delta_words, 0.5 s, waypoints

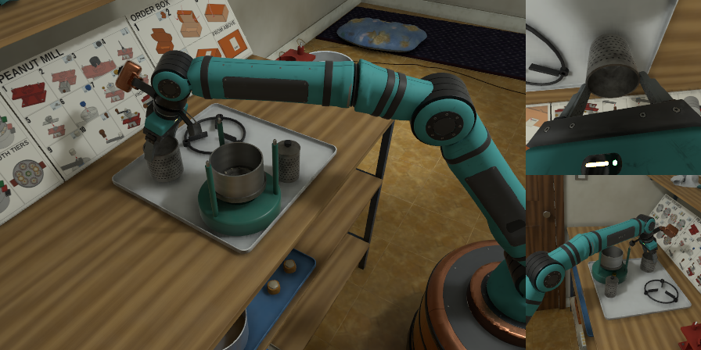R -278 650 850, -34 93 16, -41 0 -91, 87. Camera 751, -2 67 75, 100 4 0

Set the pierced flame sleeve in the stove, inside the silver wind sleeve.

R right 41 up 171 near 26 ccw 5 close 10
